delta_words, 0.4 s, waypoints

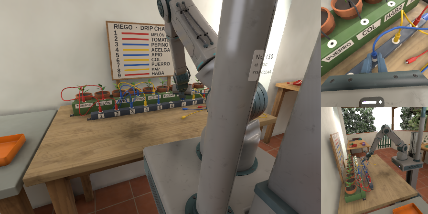R 146 305 956, 16 71 69, 97 0 -23, 13. Base. Camera 367, 0 36 93, 100 -1 0

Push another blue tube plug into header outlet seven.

R right 1 down 14 tipnear 1 close 12 B500500500
